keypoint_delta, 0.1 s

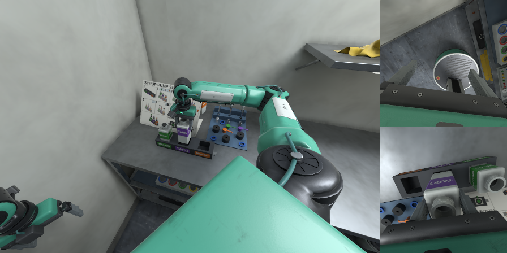R -30 455 467, 0 100 0, -96 0 29, 58. L -422 513 64, 0 100 0, 77 0 64, 110. Base. Head -40 44. Camera 632, 0 70 72, 100 0 0

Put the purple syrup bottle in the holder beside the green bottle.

R499506501497500502505500498 L500500500500500500500500500 B500500500
